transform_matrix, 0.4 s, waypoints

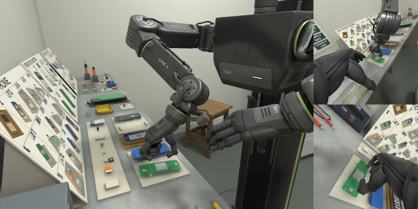R 467 31 29, 0 0 -100, 96 -29 0, 24, tips 13 14 91, 13 65 92, 5 36 62, -9 34 55, -18 33 50. L 389 201 136, -9 -41 -91, -76 62 -21, 81, tips 13 10 103, 18 -89 104, 3 -90 105, -11 -90 102, -24 -88 86. Base. Camera 704 434 353, -47 -81 -34, -86 51 -3
right matrix: 0.287 0.958 -0.001 0.467 0.958 -0.287 -0.001 0.031 -0.001 -0.001 -1.000 0.029; gripper: 0.024; thumb: 0.013 0.014 0.091; index: 0.013 0.065 0.092; middle: 0.005 0.036 0.062; ring: -0.009 0.034 0.055; little: -0.018 0.033 0.050
left matrix: -0.646 -0.758 -0.090 0.389 -0.668 0.619 -0.413 0.201 0.369 -0.207 -0.906 0.136; gripper: 0.081; thumb: 0.013 0.010 0.103; index: 0.018 -0.089 0.104; middle: 0.003 -0.090 0.105; ring: -0.011 -0.090 0.102; little: -0.024 -0.088 0.086
base: 0.000 0.000 0.000

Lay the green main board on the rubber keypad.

right matrix: 0.321 0.947 -0.003 0.466 0.947 -0.321 0.002 0.035 0.001 -0.003 -1.000 0.005; thumb: 0.014 0.014 0.091; middle: 0.005 0.037 0.062; ring: -0.009 0.033 0.056
